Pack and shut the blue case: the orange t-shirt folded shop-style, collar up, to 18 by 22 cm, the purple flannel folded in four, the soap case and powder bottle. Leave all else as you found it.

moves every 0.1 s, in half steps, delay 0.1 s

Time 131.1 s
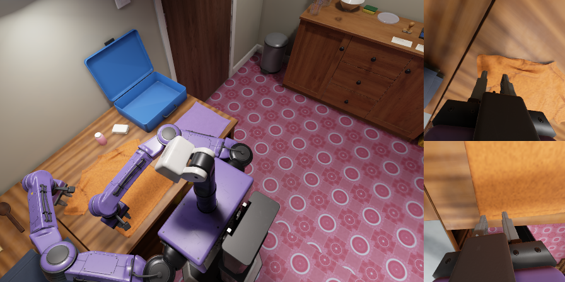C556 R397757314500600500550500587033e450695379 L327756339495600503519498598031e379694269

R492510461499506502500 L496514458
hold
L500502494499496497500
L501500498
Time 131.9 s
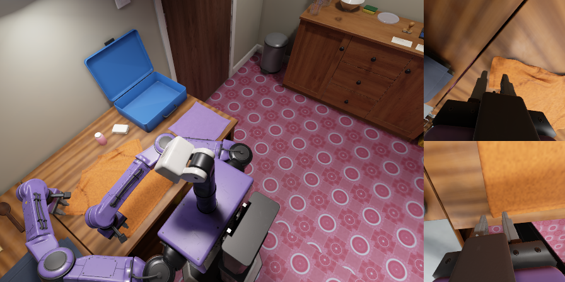C556 R396759307500600500554500584033e448699372 L326759330500600500507500600031e379695266

R498514499 L493516502499498502497
R498526499 L486528504
R498538499e494530498 L484538503500496500500
R498546499e494534498 L486546504
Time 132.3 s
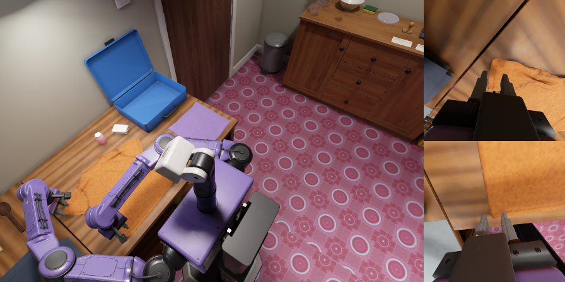C556 R396761306500600500554500584030e448699372 L325761331500600500506500600031e379696267

R501550498e494536498 L492550504500498500500
R501544498e495528496 L497546501
R501536498500498500500 L500536500
L500522500
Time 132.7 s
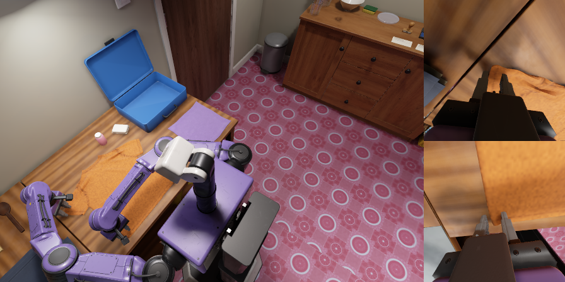C556 R395768306500600500554500584030e447704372 L323768331500600500505500600028e378699269

hold
R502504501500500500500
hold
hold
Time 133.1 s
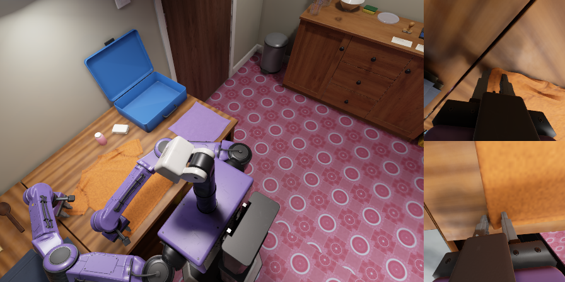C556 R395771306500600500553500585030e447706372 L323771331500600500505500600028e378701270

R500500500
hold
R500504500 L500504500
R500510500 L500510500500498500500
R500512500 L500512500
R500510500 L502510501
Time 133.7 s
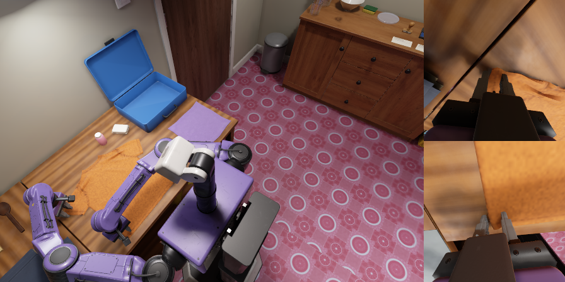C556 R396771306500600500553500585030e447706372 L323771331500600500505500600028e378701270

R500510500
R500508500500500500493 L500508500500500500494
R501506503 L501508504
R502504505498500499489 L500506506498500499490
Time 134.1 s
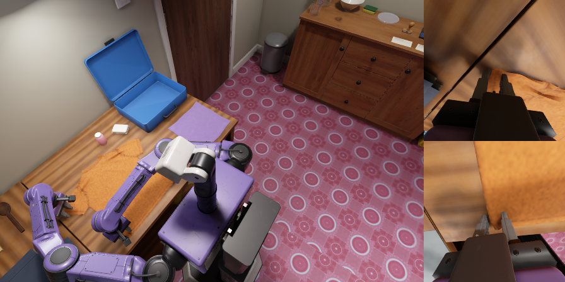C556 R396772306500600501553500585028e447706372 L323771331500600500504500600023e378701269

R504504508 L499506508
R504504508498500499492 L499508508499500497497
R504504508 L501508509
R504504508500502500497 L501506509500500500497
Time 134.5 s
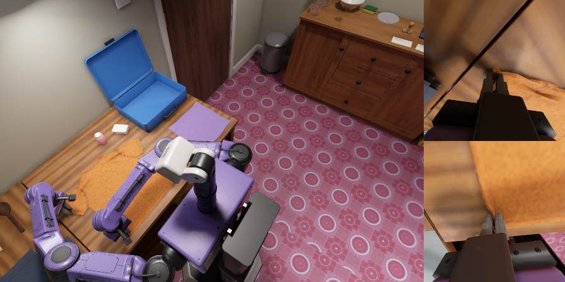C556 R396772307500600500553500585009e447706373 L323771332500600500504500600010e378701271

R503504510 L499506508
R503506510 L499506508500500500495
hold
R502504507 L500506506
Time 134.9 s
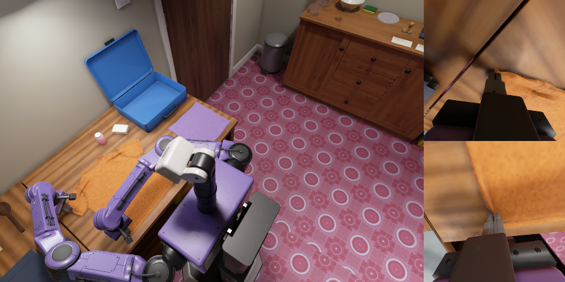C556 R397772308500600500554500584003e447705374 L324771333500600500504500600002e378701272

hold
hold
L499508502
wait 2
R499502504 L501496503497504501500
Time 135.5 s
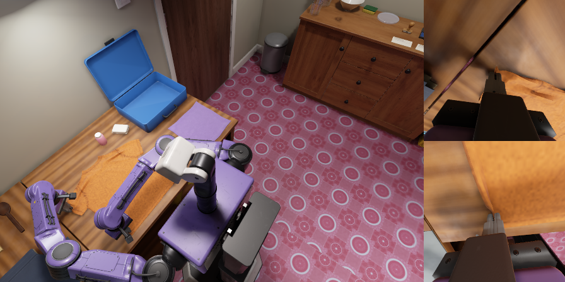C556 R397772309500600500554500584003e447705375 L324771334500600500504500600002e378701273

R501496504497500501500 L502482505497508501500
R502490507495500502500 L505460510497512503500
R504482508492500506500 L509442516496516505500
R507476509489500507500 L517432525495520507500
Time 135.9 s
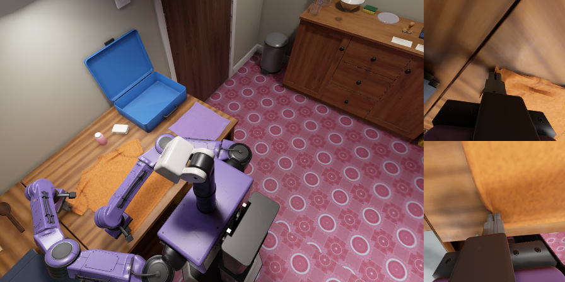C556 R397771309499600498554502584003e447705376 L324768335499600499508501600002e379700273

R509474512489498507500 L522432533493524508500
R510478514489500507500 L526438541493526508500e510472519
R510480519489500507500 L530444547492526510500e509476522
R512482519487500508500 L533450550492526510500
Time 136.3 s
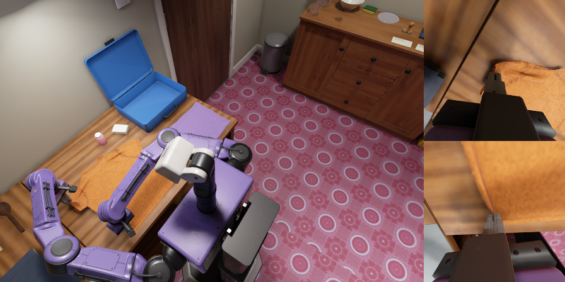C556 R399767311495600493553509584003e449703382 L327758340494600496521505598002e380694275

R514482522487500508500 L536456555492526510500
R514484522487500508500e519506555 L537462557492528510500
R515486524487500508500e519514555 L538468560493528508500
R515488524487500508500e521512554 L540474563493530508500
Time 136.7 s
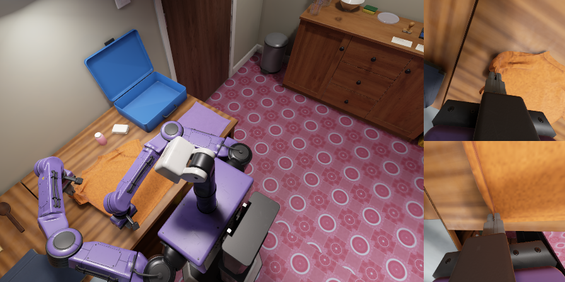C556 R401765314491599486553517583003e451703391 L333751348488599494534510594002e382691279

R515490522487500508500e523512555 L541478563492530510500
R515494522487500508500 L543484564492530510500
R515494522487500508500 L543490566492530510500
R517496525487498508500 L543498566494528511500
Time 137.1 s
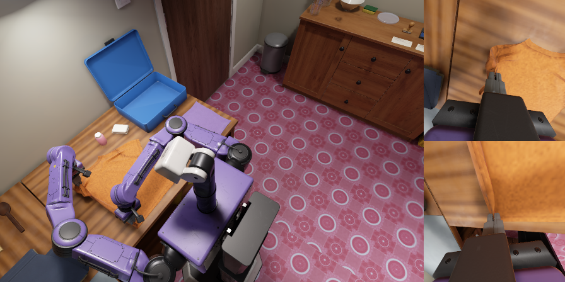C556 R403763318486597479552525582003e455705399 L339748358482598492548516586002e384689286

R517498525487498508500 L543502566494530511500
R517498525487500508500 L543506566494530511500e518506546
R517500525487500508500 L543510566492530510500e519514549
R515502524487500508500 L543518564492530510500
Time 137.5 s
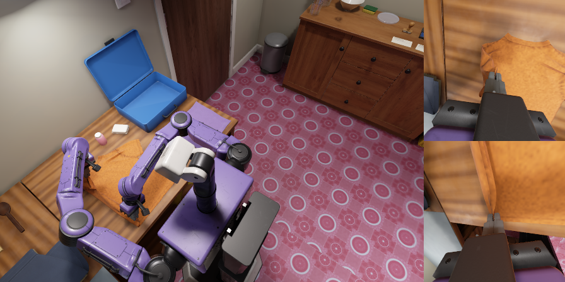C556 R405762322482594472550534580003e459707407 L346748368475596492560522577002e388688293

R515506524487500508500 L541524563492530510500
R514508522487500508500 L540532561492528510500
R516510520487500508500 L537540557494528511500
R515512518487500508500e537536539 L533546552494528511500
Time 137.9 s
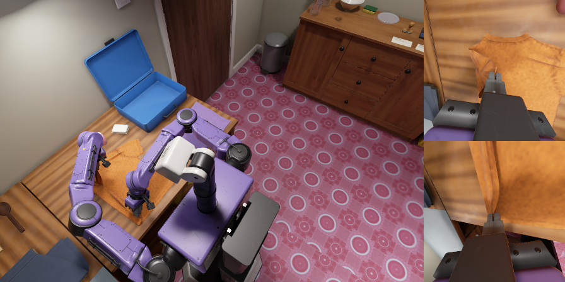C556 R408763325477591465548542577003e465710414 L352752378469595492570528566002e391691301

R513514517488500509500 L531554545494528511500
R510518514488500509500 L525562536493526508500e512534527
R507520511489500507500 L521566531495524509500e507538524
R504520508492500506500 L514562520495520507500
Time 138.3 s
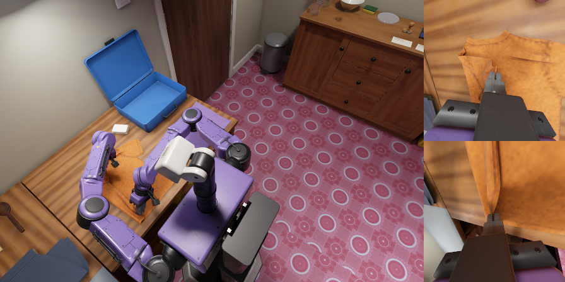C556 R410766328473587459546549574003e470715420 L357760385463593494577535554002e394694307

R502516505492500504500 L508550513496516505500
L504532506
hold
hold
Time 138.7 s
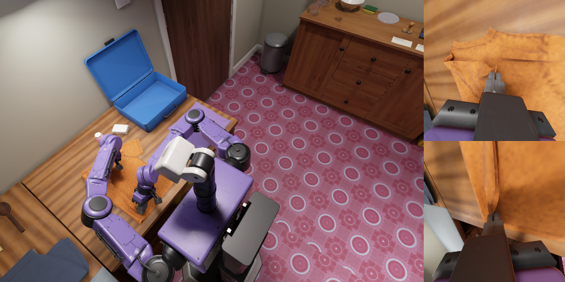C556 R410768329471585456545553572003e473719422 L359768387460591495580538547002e394699309

hold
hold
R500500500500500500508 L500500500500500500510
R501498503500500500521 L501500503500500500522
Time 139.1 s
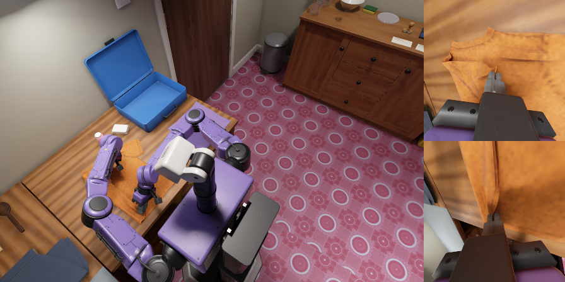C556 R410768329471585456545553572003e474720422 L359769387460591495580538547008e394699309

R504496506 L503498503
R506492508500500500507 L507496505500500500507
R507490511 L509494505
R509488512 L511490506
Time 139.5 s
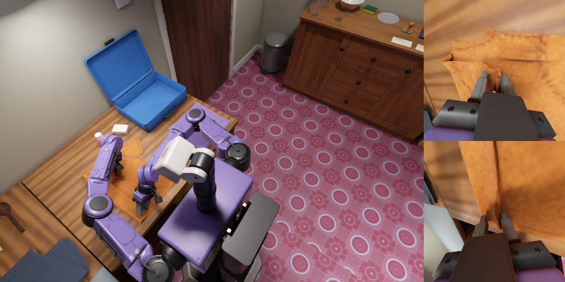C556 R411767330471585456545553572031e474719423 L359768388460591495580538547031e395699310

R512476519503500499500 L514474507501500498500
R518462527506502496500 L517458506501500496500
R523454538514504490500e511452512 L519446500506498489500
R528452546520506484503 L520446492508496484500
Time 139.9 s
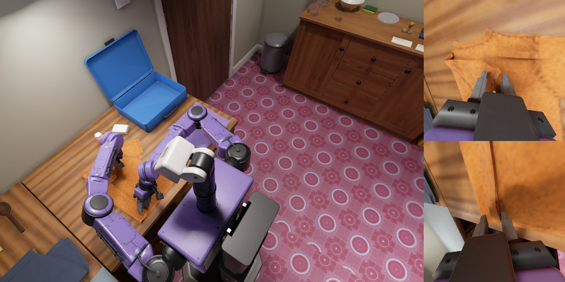C556 R413763333472586457546551572031e476717424 L361764389461592495580537547031e395698310

R530454553529508478500 L517448481510496478500
R529456557532510475500 L512450470510496476500
R529458557532510475500e498424489 L508452458511496474500
R529462557529510476500e501432490 L505456451510496476500e465480431
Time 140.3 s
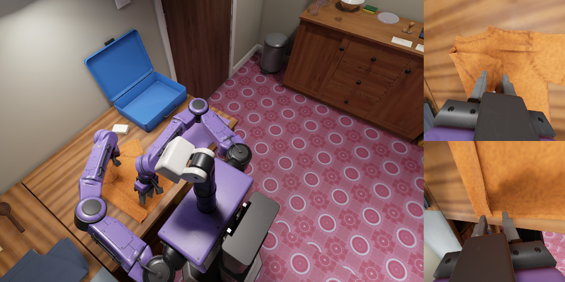C556 R417756341480593471554535576034e478706425 L364756386471596500583525550031e393693305

R524468547524508479500e501446490 L502464452509496480500
R519476536519506483500e503458492 L501474462506498483500
R511486523512504489500 L498484474
hold
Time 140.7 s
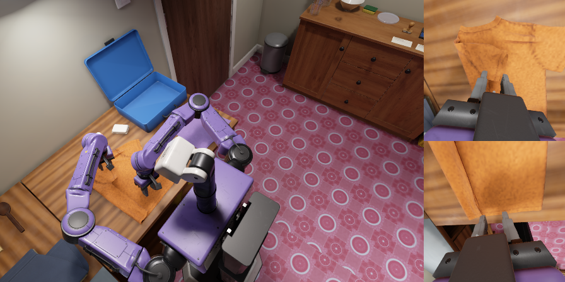C556 R421751348489598483560520577034e478697424 L364750379482598504584514553031e388690295

hold
hold
hold
R507498515503502499500 L504498489500498500500
R515496535503504499500 L510496478501494498500
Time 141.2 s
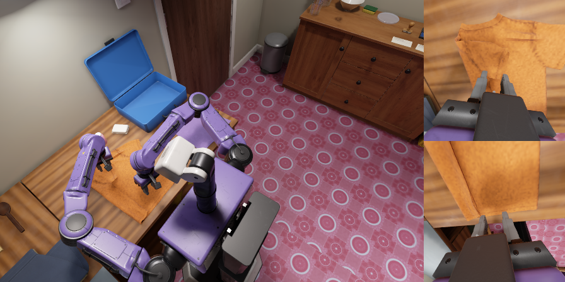C556 R421751349490598485561517577034e478695423 L364750378483598504584512553031e387689293

R524492564503510497500e552498533 L520490460501490496500
R529490586503512497500e570500542 L530488449499488496500
R528488603503516497500e578504542 L541486442500486494500
R522488612504516495500e580502539 L551490439500484494500
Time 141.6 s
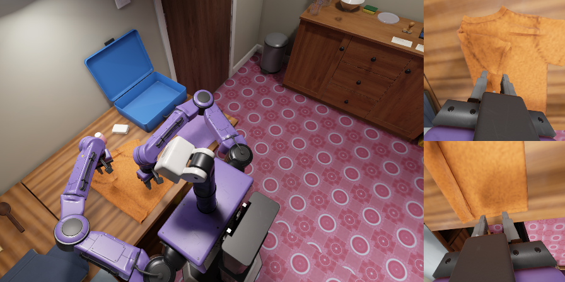C556 R424750357491599487564516575034e484695427 L366749373484599504582511556031e386687288

R515492615504518495500e574506532 L562492439500482494500
R503496618505520493500e563510526 L574496439498482493500
R491498618506520494500 L588500444499482491500
R481500616506520494500 L596502449499482491500e505476461
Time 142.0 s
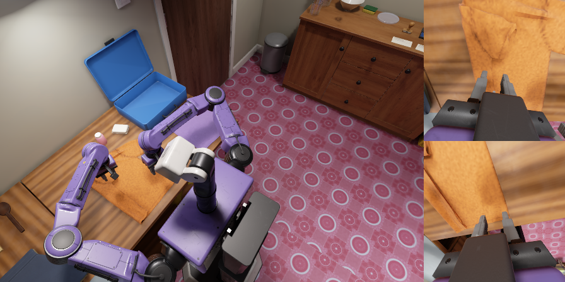C556 R427749374492599489571513569034e497695433 L375748364487599503577508563031e385683279

R469502614506518496500 L603504455498484493500e507476468
R460502609506518496500 L606508459498484493500e508478477
R450504606506518496500 L607508466498484493500e511476487
R443506601506518496500 L607510472499482491500e514476496
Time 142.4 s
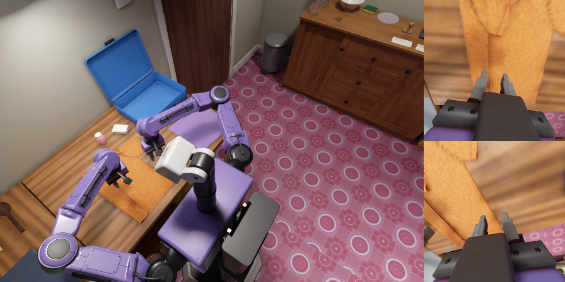C556 R423749392494600493578509562034e501697435 L390748356490600502571506570031e386679273

R433506593506518496500 L606512482499482491500e516476510
R423508586506518496497 L604514492501482492500e515478522
R417512579506518496500 L603518509500484494500e517482542
R414520571506516496500 L603522526500486494500e521486560
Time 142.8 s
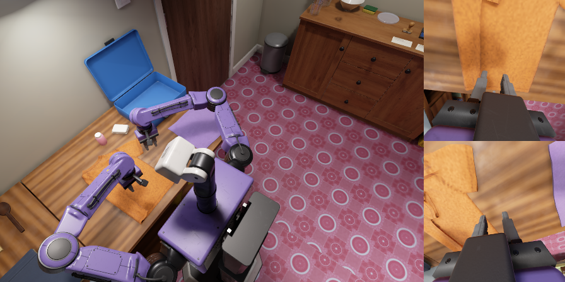C556 R414750407496600496584505554031e496698433 L407750353494600501565503576031e388675274

R418526565505514498500 L602526542500486494500e526490577
R420528559505514498500 L600528554500486494500e531496587
R424530554504514499500 L595530563500488494500e535502593
R428530549504512499500 L587530566500490494500e537508594
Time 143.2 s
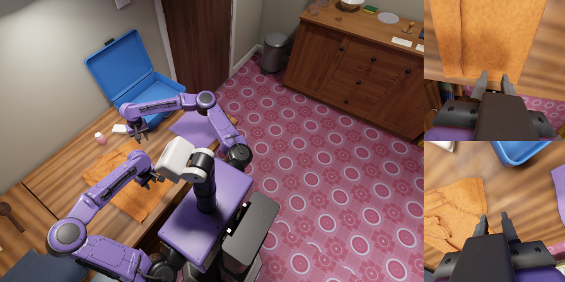C556 R401753418499600498588502547031e485699429 L423754358497600500558502581031e392673284

R439528540504510499500 L571526563502490494500e535512582
R451522530504508499500 L555522553e530512566
R468514518 L534514535e520510541
L519506519
